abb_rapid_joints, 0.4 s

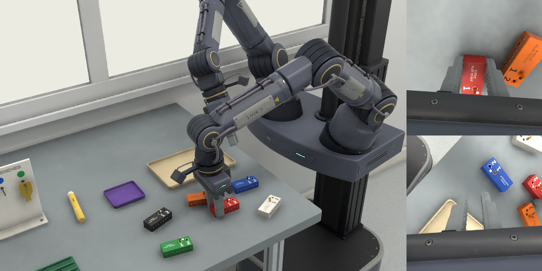R joints -12 32 15 99 2 47 71, 436 29 99, -3 49 -87, 74 60 31, 18. L joints -10 57 -3 58 -18 75 5, 599 142 18, -10 2 -99, -19 -98 0, 29. Torso joints 410. Camera 1216 872 784, -54 -67 -50, -77 64 -3
T_ROB_R: MoveAbsJ [-11.9,32.3,14.6,99.3,1.9,47.1,70.7], vmax, fine, tool0;
T_ROB_R: g_MoveTo 18.2;
T_ROB_L: MoveAbsJ [-10.4,56.8,-3.0,58.1,-18.2,75.1,4.7], vmax, fine, tool0;
T_ROB_L: g_MoveTo 29.0;
Set_torso [410.2];

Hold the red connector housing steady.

T_ROB_R: MoveAbsJ [-11.8,33.1,14.8,99.9,4.2,43.8,72.8], vmax, fine, tool0;
T_ROB_L: MoveAbsJ [-10.3,56.2,-4.2,58.0,-16.5,75.3,10.6], vmax, fine, tool0;
T_ROB_L: g_MoveTo 0.0;
